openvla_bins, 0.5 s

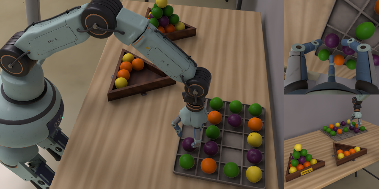R 170 145 1328, 0 72 69, 96 20 -20, 57, tips 0 -36 146, 32 19 146, -32 18 147. Base. Camera 1113, 0 -71 -70

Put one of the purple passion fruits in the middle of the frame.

129 136 135 128 128 128 103 128 128 128 128 128 128 128 128 128 128 128 128
